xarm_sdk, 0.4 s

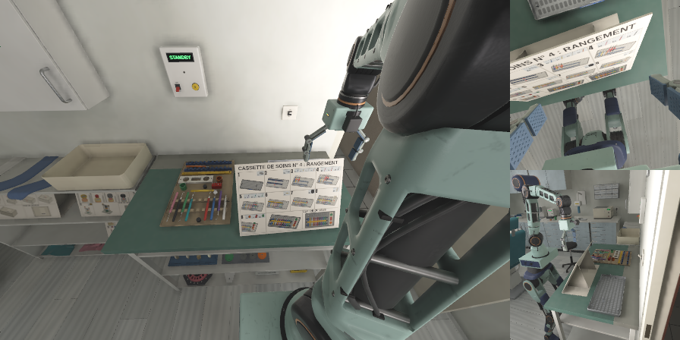R 415 -122 330, 0 0 -100, 0 -100 0, 138. Base. Camera 2 133 682, 72 -3 -69, -4 -100 0
arm.set_servo_cartesian([414.6, -121.6, 330.2, 179.9, -0.1, 0.0])
arm.set_gripper_position(850)
base.move(0.0, 0.0, 0.0)

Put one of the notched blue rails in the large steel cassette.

arm.set_servo_cartesian([414.7, -122.4, 330.0, 180.0, 0.0, 0.0])
base.move(7.7, 44.1, 0.0)
